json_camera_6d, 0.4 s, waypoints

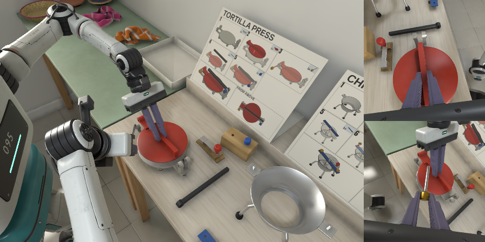R -144 78 691, 18 17 97, 98 -6 -18, 21. L -71 47 852, 32 88 36, -79 46 -40, 14. Base. Camera 742, 0 -67 -74
{"right": {"position": [-0.144, 0.078, 0.691], "rotation": [-0.024, -0.984, 0.177, 0.983, -0.056, -0.177], "gripper": 0.021}, "left": {"position": [-0.071, 0.047, 0.852], "rotation": [0.519, 0.157, -0.840, -0.792, 0.457, -0.404], "gripper": 0.014}, "base": [0.000, 0.000, 0.000]}

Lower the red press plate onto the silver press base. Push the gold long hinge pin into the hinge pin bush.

{"right": {"position": [-0.219, 0.075, 0.787], "rotation": [0.572, -0.817, -0.071, 0.804, 0.576, -0.150], "gripper": 0.000}, "left": {"position": [-0.072, 0.046, 0.851], "rotation": [0.518, 0.155, -0.842, -0.792, 0.458, -0.403], "gripper": 0.000}, "base": [0.000, 0.000, 0.000]}
